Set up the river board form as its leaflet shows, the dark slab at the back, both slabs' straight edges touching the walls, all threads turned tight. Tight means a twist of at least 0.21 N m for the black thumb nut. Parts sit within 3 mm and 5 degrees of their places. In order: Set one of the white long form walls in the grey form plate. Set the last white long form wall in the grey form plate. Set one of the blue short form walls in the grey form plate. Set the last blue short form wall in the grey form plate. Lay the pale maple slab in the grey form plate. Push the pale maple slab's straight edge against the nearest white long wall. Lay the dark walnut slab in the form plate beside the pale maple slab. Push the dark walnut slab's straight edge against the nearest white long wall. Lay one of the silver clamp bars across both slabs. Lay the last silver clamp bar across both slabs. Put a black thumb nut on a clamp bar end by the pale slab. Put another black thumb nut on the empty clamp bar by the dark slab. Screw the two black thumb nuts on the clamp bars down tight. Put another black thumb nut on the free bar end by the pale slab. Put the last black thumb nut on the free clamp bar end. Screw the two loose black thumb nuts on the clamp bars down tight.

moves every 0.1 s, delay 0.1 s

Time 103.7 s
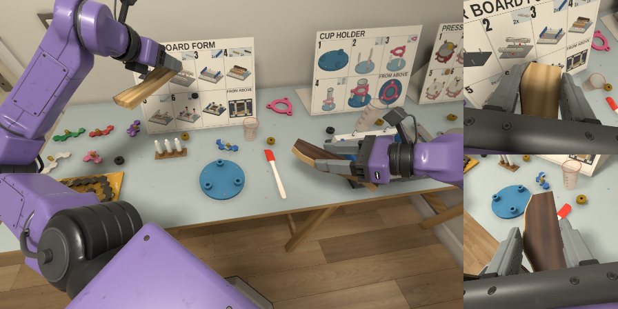C552 R551594319431555547557500582051e621570215 L458567376536564568588500453051e385582298 E534552

L552489484500527500500
L554488483500527500500
L558487482500527500500
L561487481500527500500
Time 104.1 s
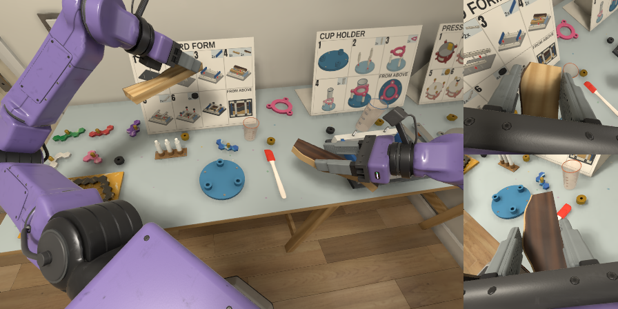C552 R551594319431555547557500582051e621570215 L473564371552565555572500431051e388578303 E534552

L561487481500525500500
L556488483499522500500
L541491487
hold
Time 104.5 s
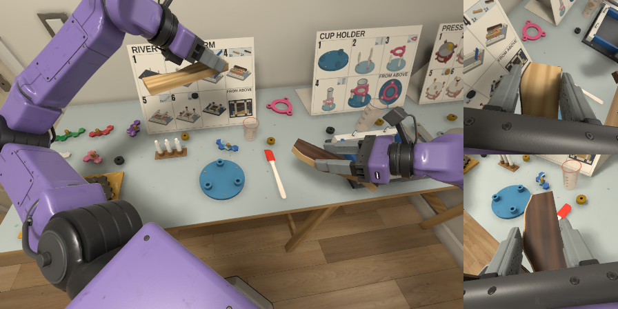C552 R551594319431555547557500582051e621570215 L490560366565565540552501415051e393570311 E534552

L510498496500504499500
L503499499
hold
L500499500500500500500
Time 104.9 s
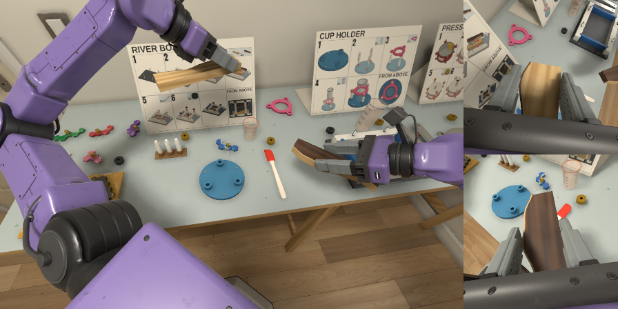C552 R551594319431555547557500582051e621570215 L496559364568564535545500411051e395567313 E534552

B500500499
B501500494
B504500485
B508500474
